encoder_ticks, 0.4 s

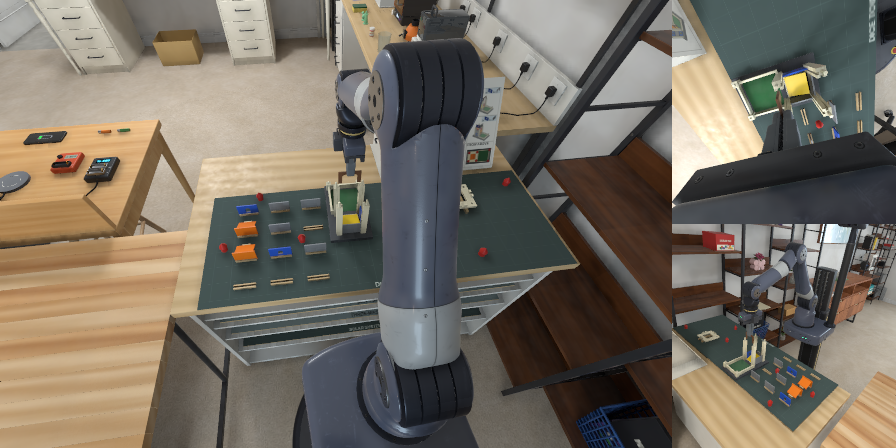R joints 4 40 72 0 69 93, 569 -35 209, -1 0 -100, -99 12 1, 3. Torso joints 530. Base. Camera 13 136 747, 58 -14 -80, -23 -97 0
2093,2499,2868,2047,2828,3108,3,530,0,0,2048

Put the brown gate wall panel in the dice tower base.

2096,2512,2890,2052,2787,3103,0,530,0,0,2048
